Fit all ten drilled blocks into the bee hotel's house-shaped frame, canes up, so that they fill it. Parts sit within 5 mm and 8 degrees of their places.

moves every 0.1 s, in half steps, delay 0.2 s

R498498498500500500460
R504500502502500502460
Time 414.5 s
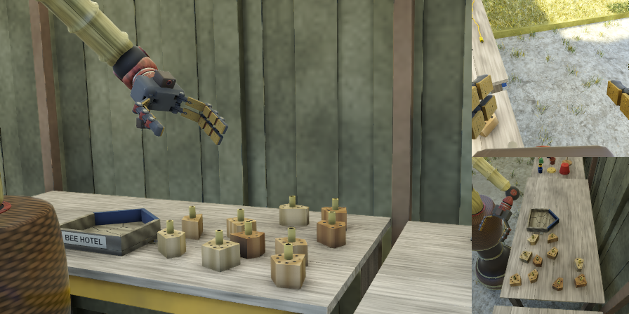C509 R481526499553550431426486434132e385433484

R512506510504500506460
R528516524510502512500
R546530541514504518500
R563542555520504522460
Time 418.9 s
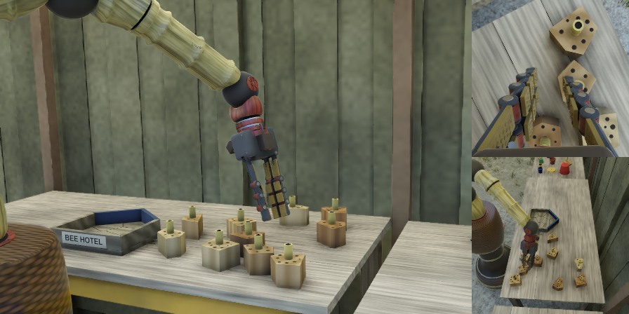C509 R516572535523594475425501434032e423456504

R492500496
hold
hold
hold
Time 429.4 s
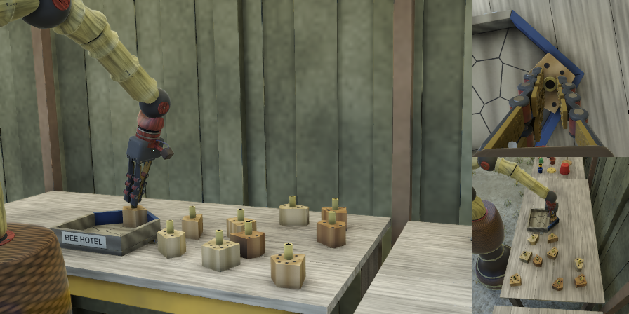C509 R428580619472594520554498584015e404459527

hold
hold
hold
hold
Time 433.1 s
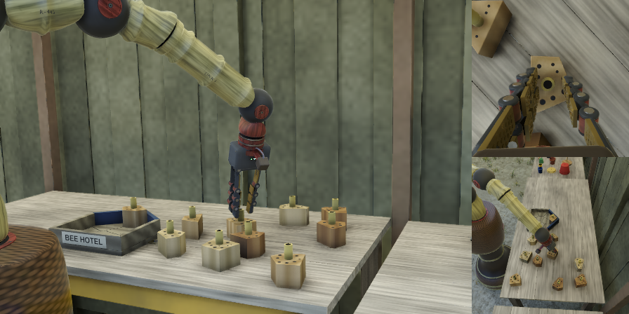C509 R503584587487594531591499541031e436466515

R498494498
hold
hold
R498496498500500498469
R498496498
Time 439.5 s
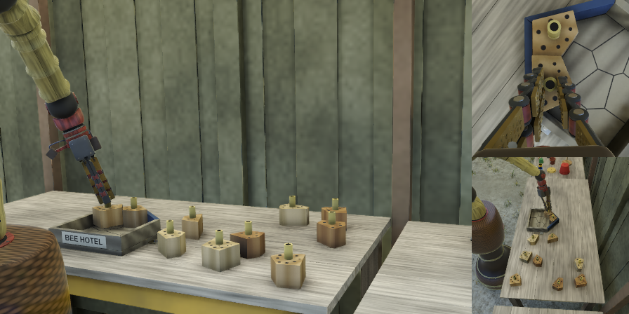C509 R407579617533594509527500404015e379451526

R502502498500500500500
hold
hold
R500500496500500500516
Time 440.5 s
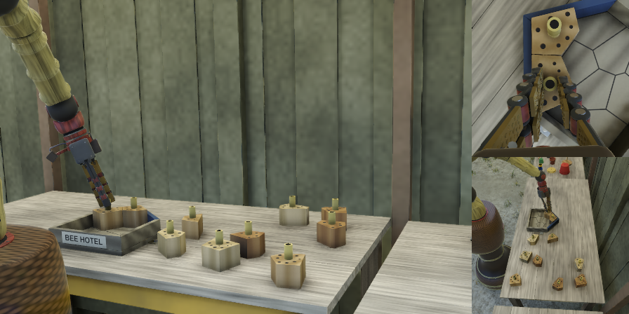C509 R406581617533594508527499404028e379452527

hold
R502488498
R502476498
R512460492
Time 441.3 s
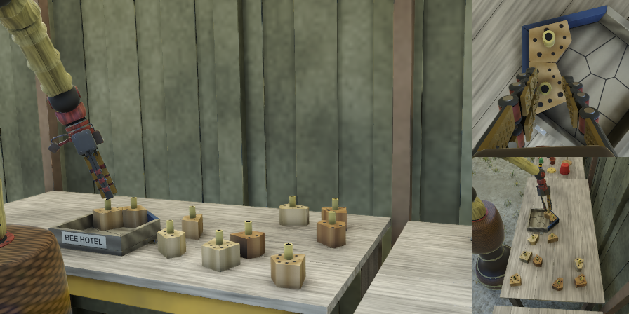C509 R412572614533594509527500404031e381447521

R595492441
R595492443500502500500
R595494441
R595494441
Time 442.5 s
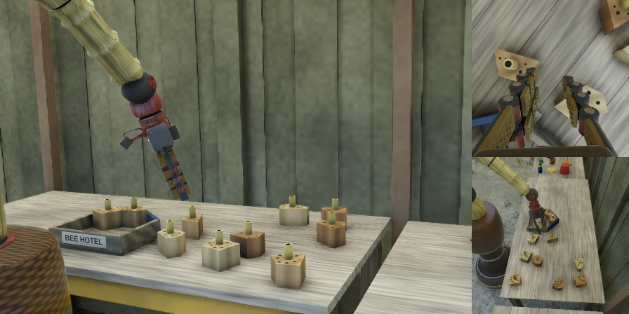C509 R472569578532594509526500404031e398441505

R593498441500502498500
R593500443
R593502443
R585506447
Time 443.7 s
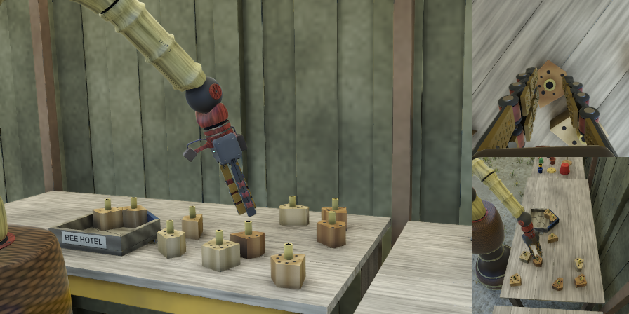C509 R505574557532594509526500403031e415445503

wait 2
R496496498
R494496500
R494496500
hold
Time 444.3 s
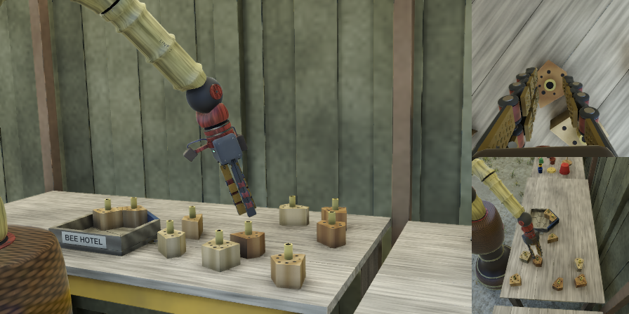C509 R505574557532594509525500403031e415445503

hold
R498508498
R498520498
R498534498
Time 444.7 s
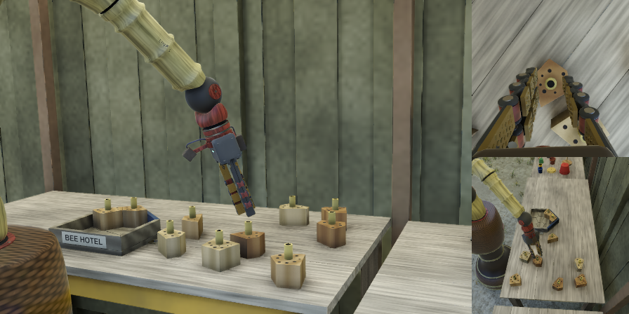C509 R505574558532594509526500403031e415445503

R498538498
R498532498
R498520498
R498506498
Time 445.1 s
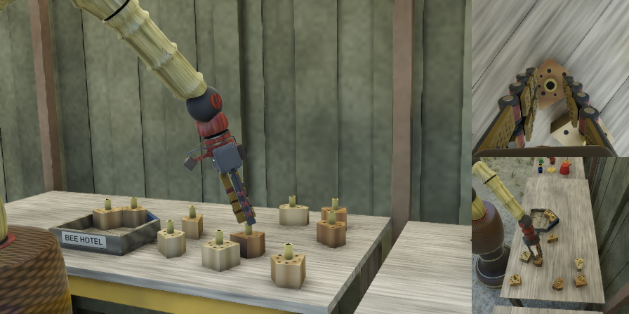C509 R505582557532594508525500403031e418448505

hold
hold
hold
hold
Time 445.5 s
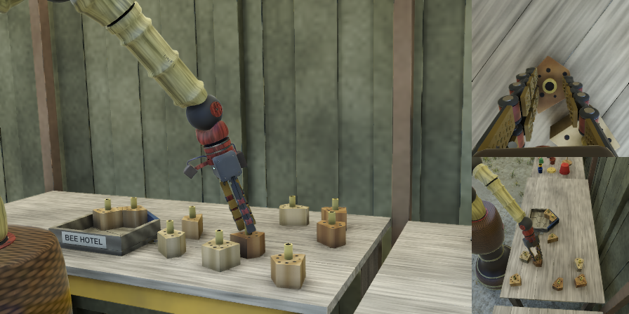C509 R505584557532594509525500403031e419449506

R498496500500500498468
hold
hold
hold
hold
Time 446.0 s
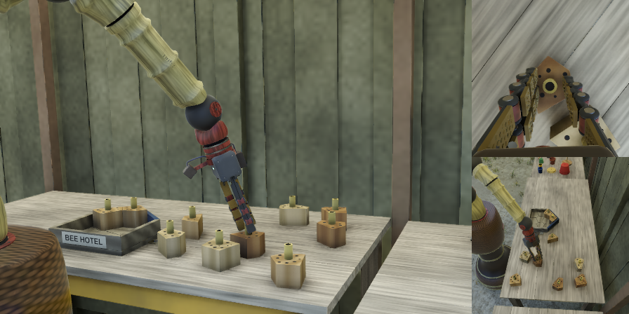C509 R505584557533594509526500403026e418449506

hold
hold
hold
R498488498
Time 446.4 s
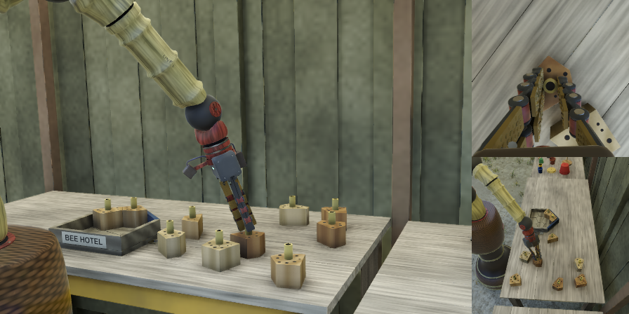C509 R505584557533594509526500403016e418449506

R498474498
R488452504
R468430514500498500500
R442424529500496500500
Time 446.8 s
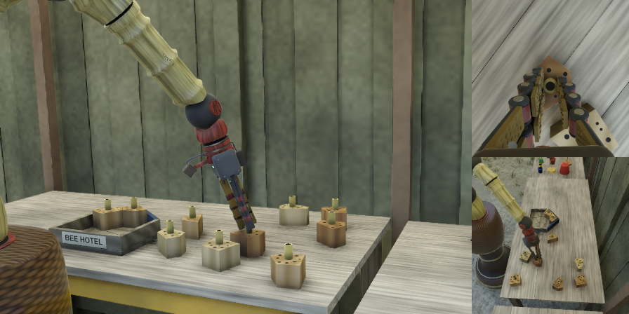C509 R505580558533594509525500403015e416447504

R421432543500496500500
R405454551500496502500
R397470555500496502500
R395482555500494502500
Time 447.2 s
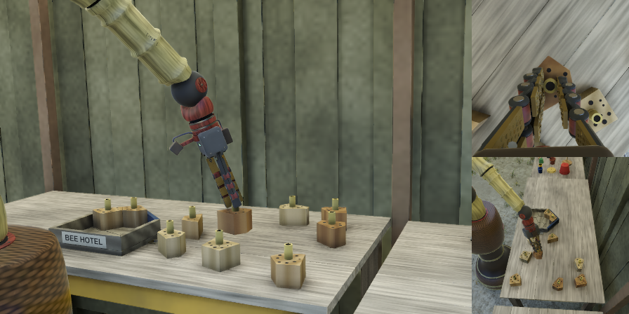C509 R490567566533594510528500404015e405440502

R393490557
R393494557500496502500
R393496557500496502500
R393496557500494502500
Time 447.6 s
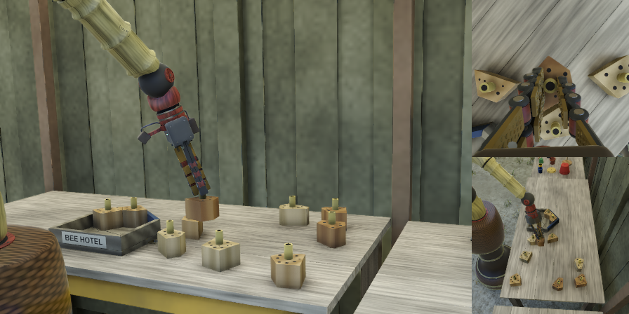C509 R469565577533594510530500405015e396438502

R393500557500494502500
R393500557
R393500557500496502500
R393500557500494502500
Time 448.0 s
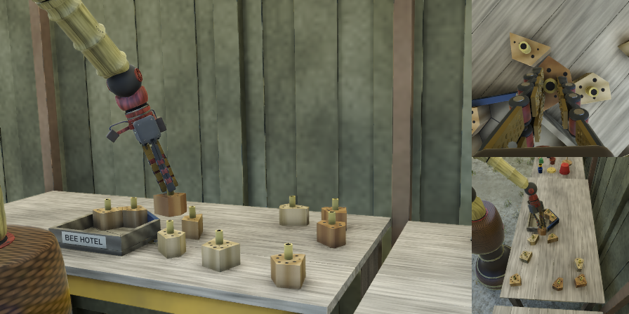C509 R451565588532594511533499406015e390438504

R395502557
R403502553502496502500
R415504547502496502500
R436506535
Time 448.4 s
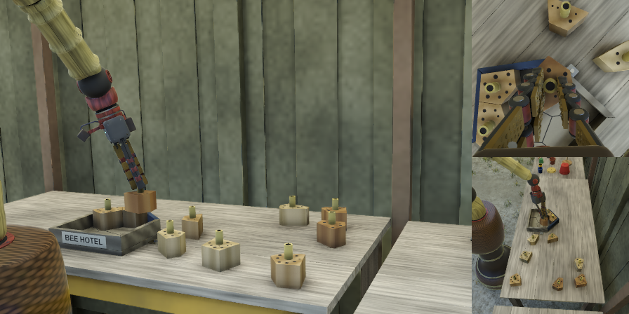C509 R429565599532594511536499407015e385439509

R462510518
R484508508
R496504500
hold
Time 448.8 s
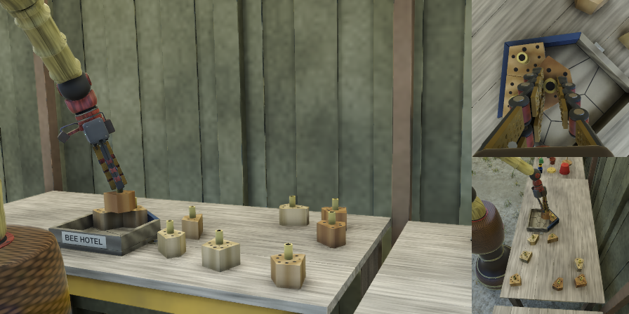C509 R418567606531594512537500407015e383441513

hold
hold
hold
hold
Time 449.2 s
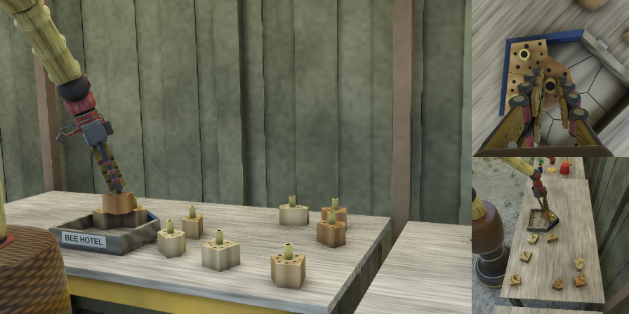C509 R418568606531594512537500407015e383441513

R504498498
R506498496
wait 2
R502496498
hold
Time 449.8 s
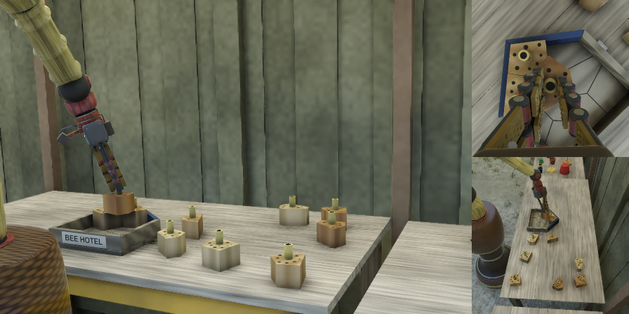C509 R418568606531594512537500407015e383441513

hold
R500498498
R500502500
R502506500
R502512498
R502516498
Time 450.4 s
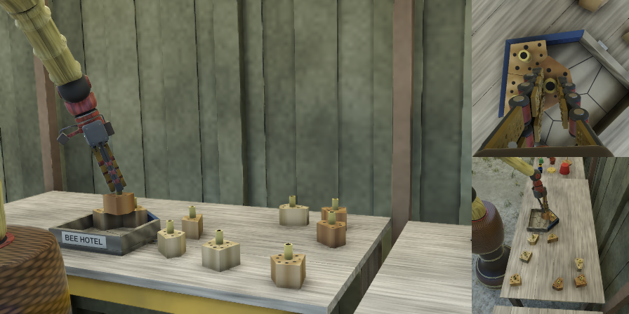C509 R418568606531594512537500407015e383441514

R500522498502500498500
R500524498
R500526496
R500524498
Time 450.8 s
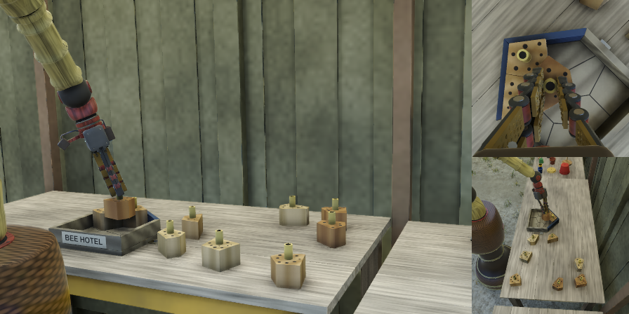C509 R418573606532594513537500407015e383443516

R500524498
R502520498
R502516498
R502512498
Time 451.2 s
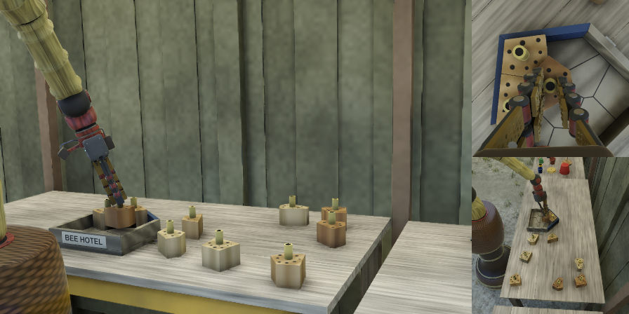C509 R418579606532594513537500407015e384446518

R502508498
hold
hold
R500500496500500500516
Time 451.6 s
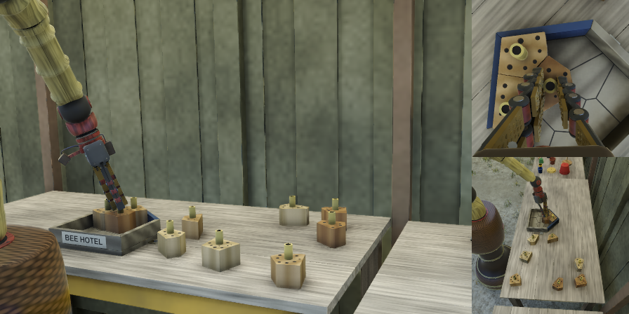C509 R418581607532594513537500407015e384447519

hold
hold
hold
hold
hold
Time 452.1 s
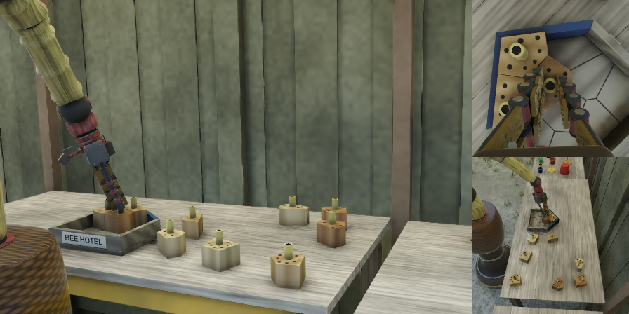C509 R418581606532594513537500407021e384447519

R502496498
hold
R502492498
R502478498
R510462500
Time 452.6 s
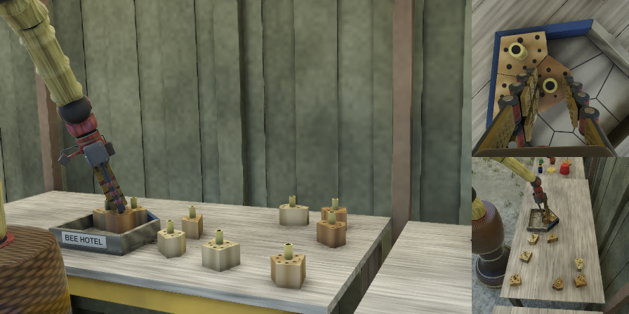C509 R418581606532594513537500407032e384447519

R530446502
R558446505
R588460511
R608478513
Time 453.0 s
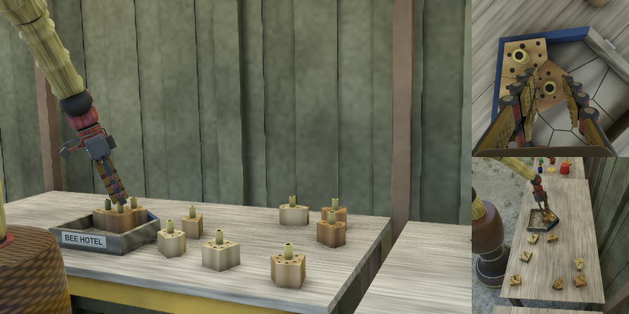C509 R422574607532594513537500407032e385443516

R616488515500502500500
R616492515
R614494513500502498500
R614494511
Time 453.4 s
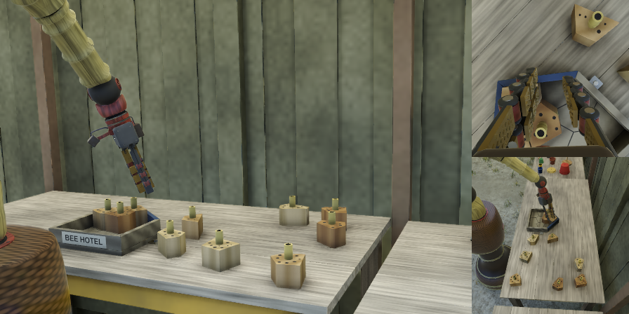C509 R446570610531594513537500407032e394444521

R614494513502502498500
R614496513502502498500
R614496515
R614496515
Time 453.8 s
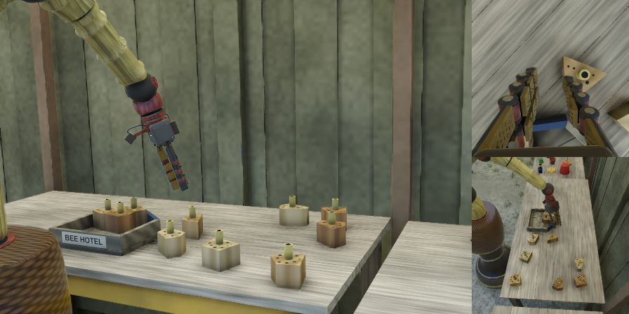C509 R469569613531594512535500406032e405448526

R614496515502502496500
R612496515
R612494515
R612496515500502498500
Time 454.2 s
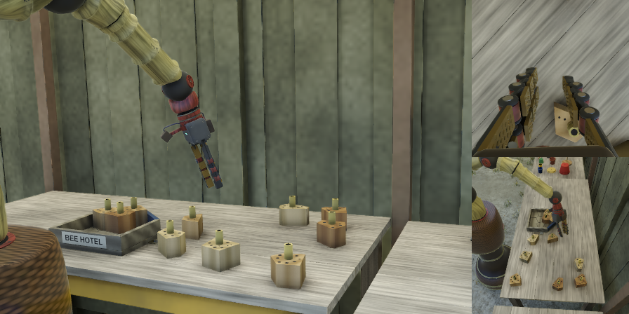C509 R490569616532594512535500406032e417454532

R612498515
R612500515502502498500
R610500515502502496500
R604502513
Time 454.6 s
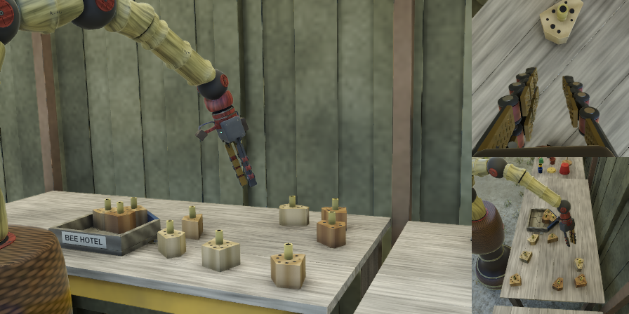C509 R516570619532594511533500406032e430463538

R590506511
R568510509502502498500
R540514506
R514512502
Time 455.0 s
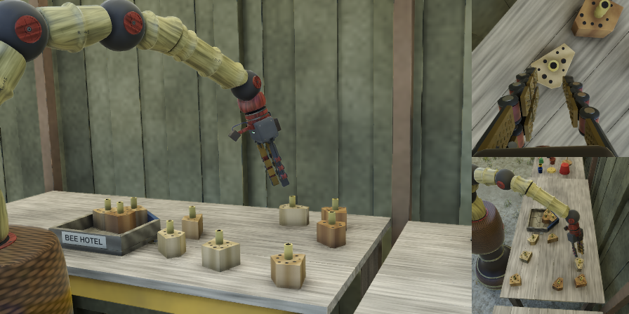C509 R534571622533594511533500405032e442474542

R500504500
hold
hold
R498498498
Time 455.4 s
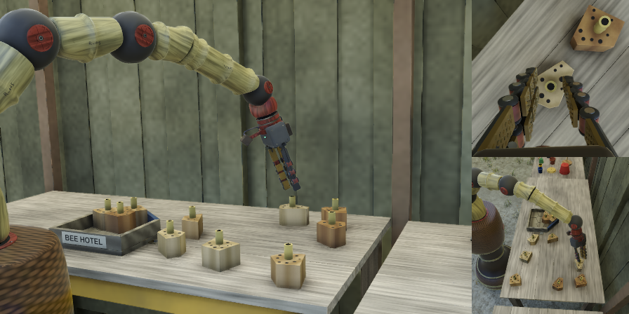C509 R538574622534593512532500405032e443476542

hold
hold
R494494498
R492494498
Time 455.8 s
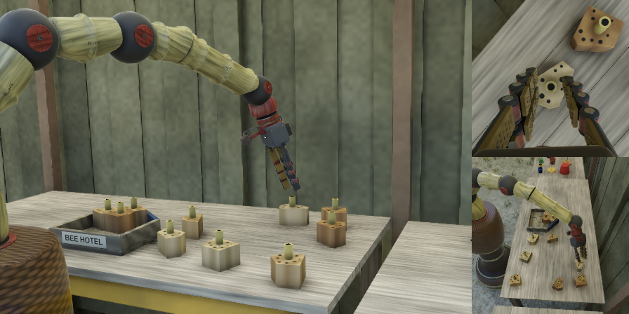C509 R538574622534593512532500405032e443477542

hold
hold
hold
R496508496
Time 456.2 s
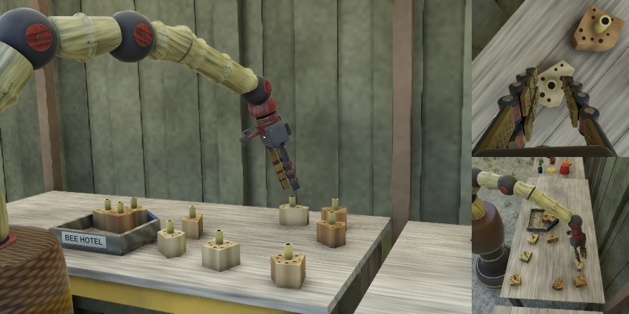C509 R537574622534593512532500405032e443476542

R496520496
R496534494
R498538498
R496534498
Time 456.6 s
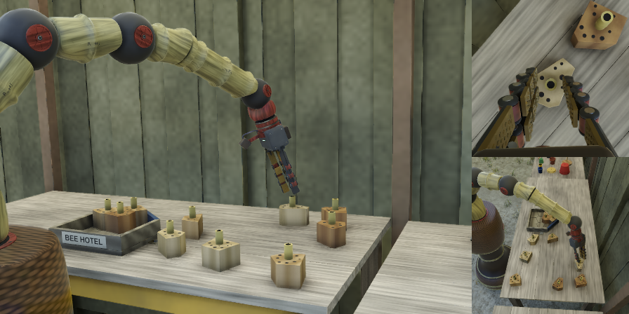C509 R537579622534593511532500405032e443478543

R496522498
R498506498
hold
hold
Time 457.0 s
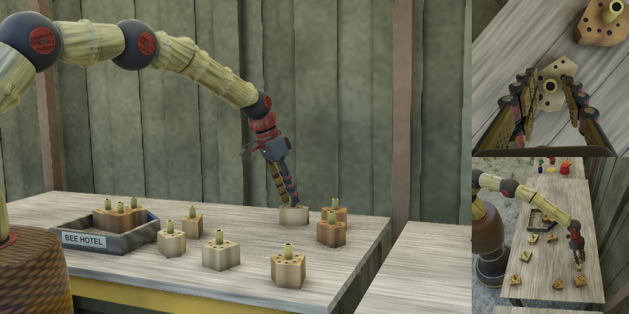C509 R537584622534593511532500405032e444481543

hold
R498496498500500500468
hold
hold
R496494498
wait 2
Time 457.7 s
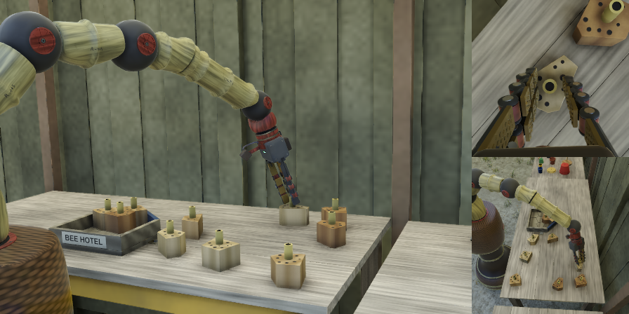C509 R537584622534593511532500405031e444481543

hold
hold
hold
hold
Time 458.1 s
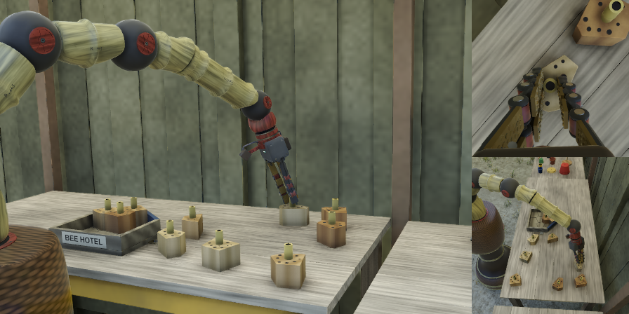C509 R537584622534593511532500405016e444481543

R498488498
R498474498
R490448496
R476422492
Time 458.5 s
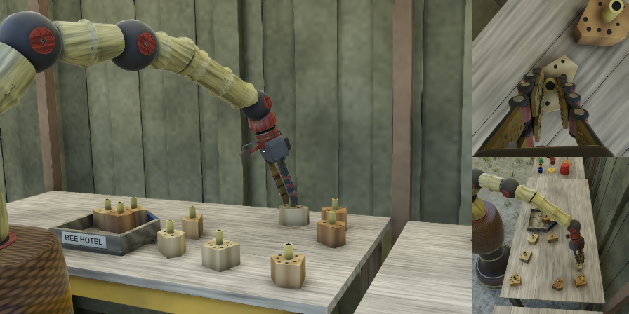C509 R537583622534593511532500405015e444480543

R454410487
R428414479
R408434473
R396452469
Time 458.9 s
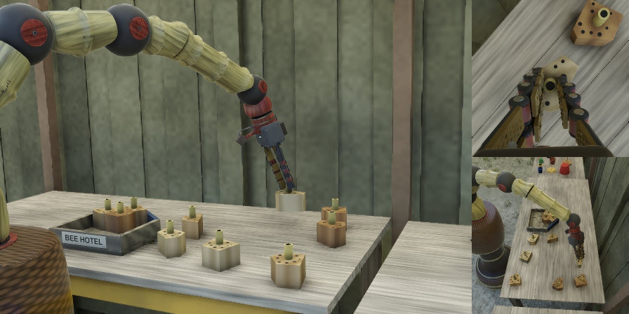C509 R529567620534593512532501405015e436466539

R392470467
R388480465498502502500
R386488465
R384494465
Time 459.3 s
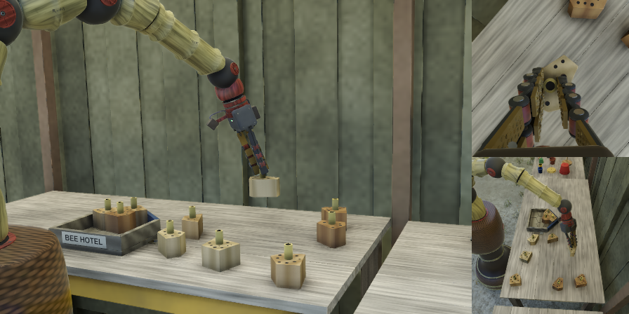C509 R511560614535593512532501405015e422452531

R384498465
R386498465
R386498465498502500500
R384500465
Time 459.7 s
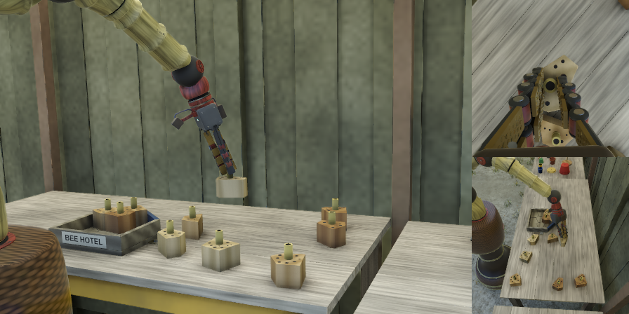C509 R488559608535593512531500405015e409444523

R384500467
R386500467
R386500467500502502500
R386504465
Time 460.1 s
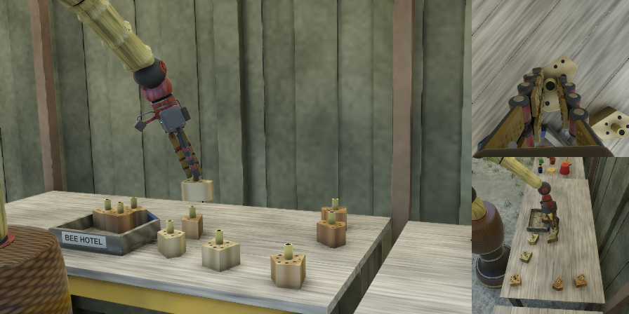C509 R465560602535593511531500405015e397438514

R388506467
R388510465
R398514469
R412522473
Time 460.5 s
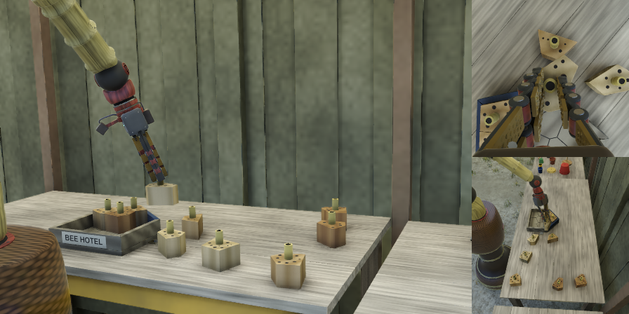C509 R442561595535593511530500405015e387435506

R438526481
R468528490
R490520496
hold
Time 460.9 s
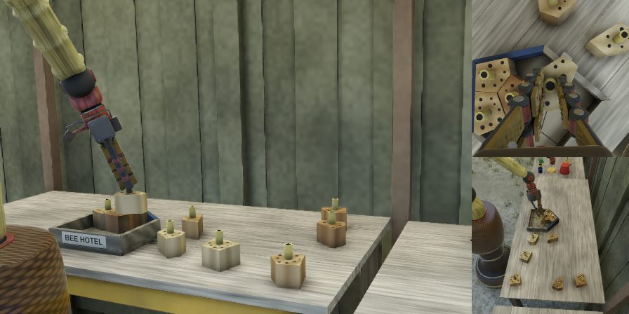C509 R426566591535593511530500405015e383436503

hold
hold
hold
hold
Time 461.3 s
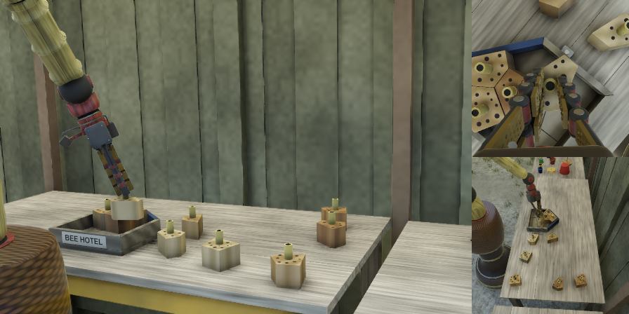C509 R426567591534593511530500405015e383436504

R502498498
R504498498
hold
hold
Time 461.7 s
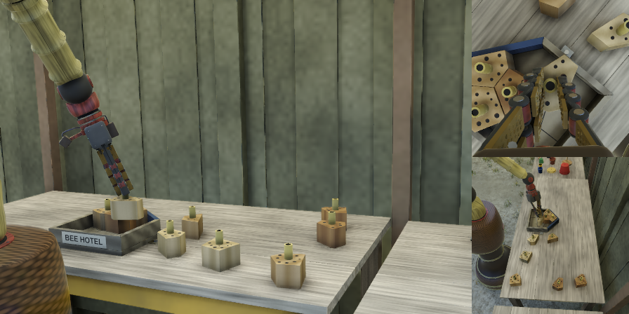C509 R426567591534593511530500405015e383436504

hold
R500500498
R500502498
R502506498
R502512498
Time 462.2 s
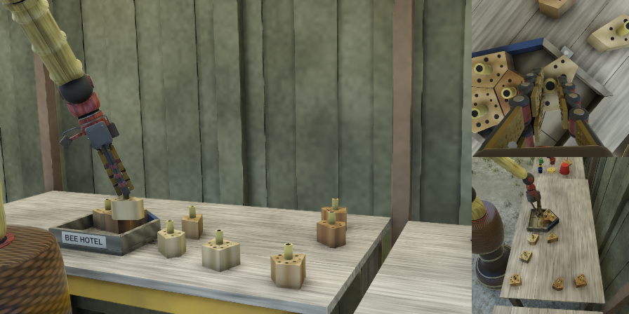C509 R426568591534593511530500405015e384436504

R502518498
R502522498
R502524500
R502526500
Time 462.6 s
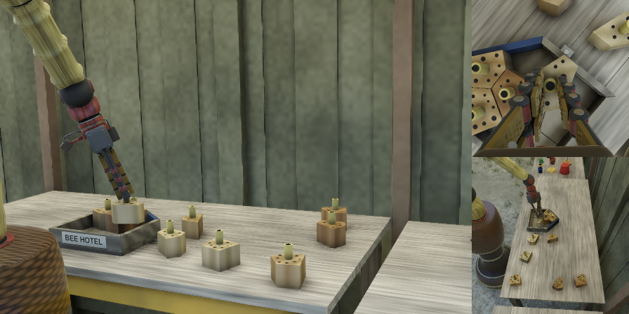C509 R426571591534593511530500404015e384438507

R502528498
R504524498
R504520498
R502516498500500500500
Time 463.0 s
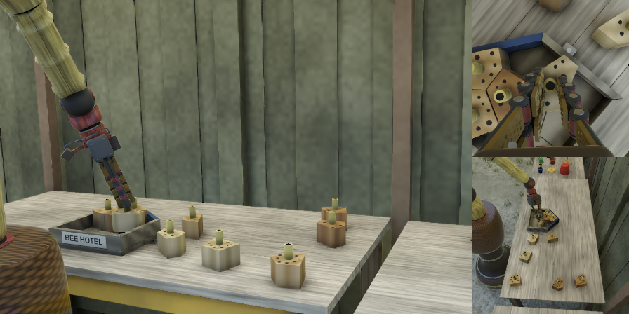C509 R426578591534593511530500405015e385441510

R502512496
R502508496
hold
hold
